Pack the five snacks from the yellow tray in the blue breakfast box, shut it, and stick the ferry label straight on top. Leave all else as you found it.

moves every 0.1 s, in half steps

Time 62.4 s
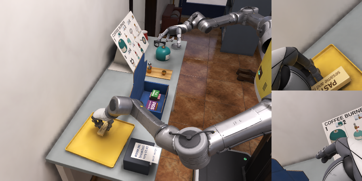C540 R547654540461550422411500545104t509490633i526612635m506613635r489543571e677633587 L460706429500600500590500457025t515471634i526430636m507430636r489454560e544644353

L555440494t501486496
L581456492499496498500t501485496
L596472491501494497500t500485497
L601478490501494497500t500485497
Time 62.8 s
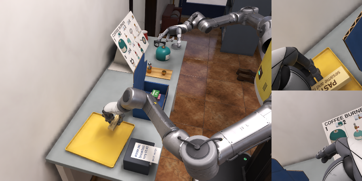C540 R547654540461550422411500545104t509490633i526612635m506613635r489543571e677633587 L476697428499600500592501460025t515472634i526430636m507430636r489454560e547642341

L601478490499496498500t500485497e520496456
L602478492499496498500t500485496e518494461
L602480501501496497500t500485496e514500475
L599482516501494497500t500485496e506508495
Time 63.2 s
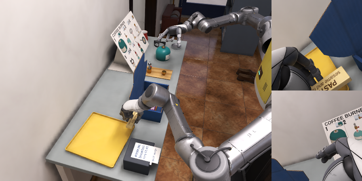C540 R547653540461550422411500545104t509490633i526612635m506613635r489543571e677633587 L497692427499600501593501463025t515471634i526430636m507430636r489454560e552642333

L587486538498494496500t500485496
L572490564498494496500t500485496
L555496584499494498500t500485496
L541500596t500485496
